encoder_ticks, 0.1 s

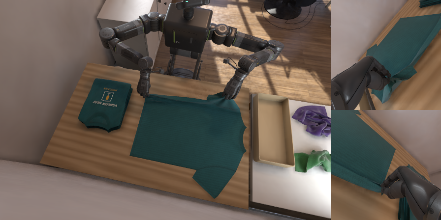R joints 103 47 -95 120 -123 75 -105, 505 -145 71, 0 0 -100, 100 6 0, 0, tips 14 39 125, 22 50 125, 5 50 125, -12 47 122, -28 49 109. L joints 90 84 -60 123 86 -74 24, 432 333 165, 0 0 -100, -96 28 0, 0, tips 13 -39 123, 22 -51 126, 2 -48 125, -12 -47 122, -28 -49 109. Torso joints 191. Base. Camera 1002 131 1070, -38 -12 -92, -27 96 -1
3225,2584,968,3409,646,2901,850,0,14,39,125,22,50,125,5,50,125,-12,47,122,-28,49,109,3067,3005,1364,3449,3030,1208,2320,0,13,-39,123,22,-51,126,2,-48,125,-12,-47,122,-28,-49,109,191,0,0,2048

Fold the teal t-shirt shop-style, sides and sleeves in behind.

3230,2578,973,3392,657,2899,837,0,20,77,104,18,28,115,5,40,120,-12,47,122,-28,49,109,3117,2955,1344,3410,2996,1157,2372,0,19,-72,106,19,-29,114,5,-38,120,-12,-48,122,-28,-50,109,191,0,0,2048
